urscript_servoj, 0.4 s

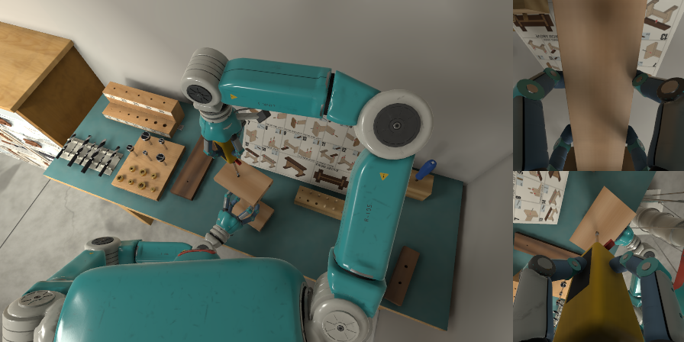R joints 125 47 -87 96 -52 89 121, 377 -76 452, 0 0 -100, -68 73 0, 34, tips 0 -25 121, 24 0 121, 0 23 122, -24 0 122. L joints 33 16 -85 104 -58 -56 47, 368 -93 139, 78 -62 0, 44 56 -71, 79, tips 0 47 123, 45 0 122, 0 -45 122, -48 0 122. Torso joints 570. Base. Camera 28 -166 1025, 44 4 -90, -4 -100 -7
servoj([2.1810, 0.8117, -1.5179, 1.6836, -0.9027, 1.5510, 2.1046]) # right
rq_move(186) # right
set_thumb([0.000, -0.025, 0.121]) # right
set_index([0.024, 0.000, 0.121]) # right
set_middle([0.000, 0.023, 0.122]) # right
set_ring([-0.024, 0.000, 0.122]) # right
servoj([0.5817, 0.2866, -1.4815, 1.8161, -1.0164, -0.9704, 0.8253]) # left
rq_move(95) # left
set_thumb([0.000, 0.047, 0.123]) # left
set_index([0.045, 0.000, 0.122]) # left
set_middle([0.000, -0.045, 0.122]) # left
set_ring([-0.048, 0.000, 0.122]) # left
set_torso([0.570])
set_base([0.000, 0.000, 0.0000])

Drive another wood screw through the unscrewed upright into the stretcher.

servoj([2.1632, 0.8104, -1.5283, 1.7023, -0.9123, 1.5304, 2.1110]) # right
rq_move(216) # right
set_thumb([0.000, 0.014, 0.090]) # right
set_index([-0.024, 0.000, 0.073]) # right
set_middle([0.000, -0.024, 0.072]) # right
set_ring([0.024, 0.004, 0.073]) # right
servoj([0.5844, 0.2860, -1.4799, 1.8194, -1.0080, -0.9729, 0.8155]) # left
rq_move(125) # left
set_thumb([0.000, 0.007, 0.110]) # left
set_index([-0.015, -0.008, 0.083]) # left
set_middle([0.007, 0.015, 0.084]) # left
set_ring([0.005, -0.005, 0.097]) # left
set_base([0.000, 0.000, -0.0006])
